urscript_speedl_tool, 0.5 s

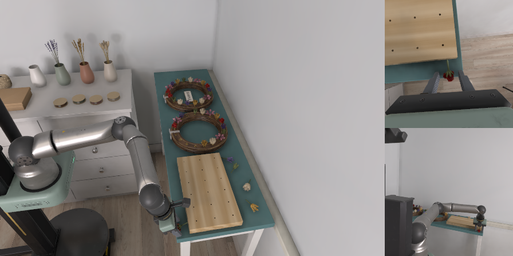R -34 907 466, 34 94 6, 16 0 -99, 46. Base. Camera 928, 2 67 74, 100 -2 0

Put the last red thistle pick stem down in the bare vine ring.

speedl(in_tool([-0.003, 0.000, 0.004, 0.00, 0.00, 0.00]), a=5)
rq_move(154)
set_base([0.000, 0.000, 0.000])
